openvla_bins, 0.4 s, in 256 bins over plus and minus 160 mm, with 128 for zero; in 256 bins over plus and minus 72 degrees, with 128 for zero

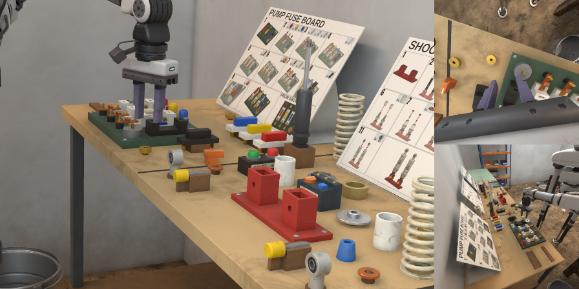R -144 -62 1523, -6 96 28, -83 -20 52, 39. Base. Camera 1208, 6 -96 -28

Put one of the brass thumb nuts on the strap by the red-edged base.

165 158 73 131 80 114 91 128 128 128
